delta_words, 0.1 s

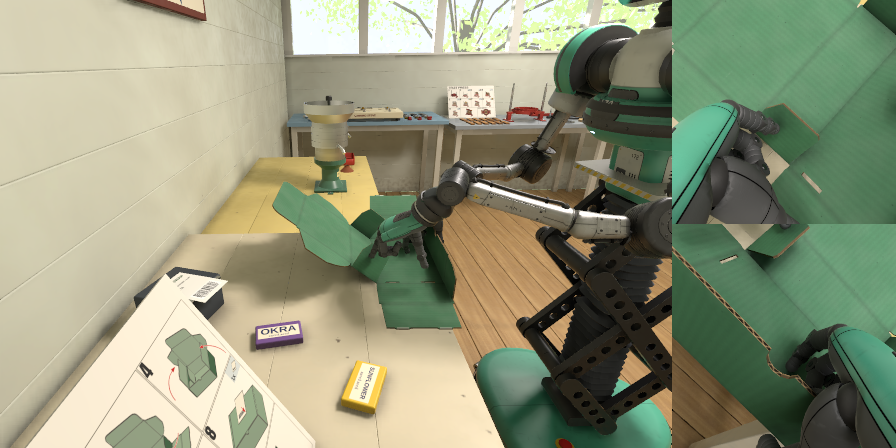R 219 459 889, -4 100 -1, -97 -5 -23, 41, tips 14 9 118, 15 87 121, 6 43 74, -10 40 66, -21 39 59. L 129 403 738, 5 99 13, 92 0 -39, 72, tips 15 12 123, 16 -106 124, 6 -43 74, -10 -40 67, -22 -39 60. Base. Camera 470, -1 40 92, 100 1 0

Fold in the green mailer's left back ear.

R right 1 down 18 away 1 tipaway 1 tipright 3 open 6t500499500i502511501m500500500r500500500l500500500 L left 15 down 21 away 24 tipnear 7 cw 4 open 1t500500500i500500500m500500500r500500500l501500500 B500500500
